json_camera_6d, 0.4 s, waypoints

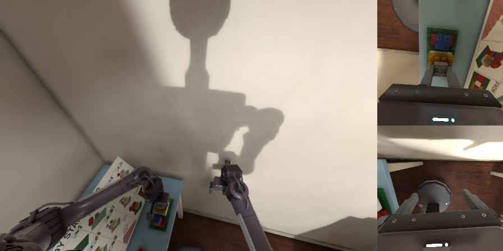R 177 350 689, 0 74 68, 99 7 -8, 110. L -149 417 694, 0 73 68, -98 -13 14, 30. Base. Camera 872, 0 -74 -68
{"right": {"position": [0.177, 0.350, 0.689], "rotation": [0.103, -0.673, 0.733, 0.995, 0.070, -0.076], "gripper": 0.110}, "left": {"position": [-0.149, 0.417, 0.694], "rotation": [-0.186, 0.667, -0.721, -0.982, -0.127, 0.137], "gripper": 0.030}, "base": [0.000, 0.000, 0.000]}

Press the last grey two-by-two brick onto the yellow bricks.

{"right": {"position": [0.176, 0.350, 0.688], "rotation": [0.103, -0.674, 0.732, 0.995, 0.070, -0.075], "gripper": 0.110}, "left": {"position": [-0.149, 0.415, 0.693], "rotation": [-0.193, 0.664, -0.722, -0.981, -0.131, 0.142], "gripper": 0.019}, "base": [0.000, 0.000, 0.000]}
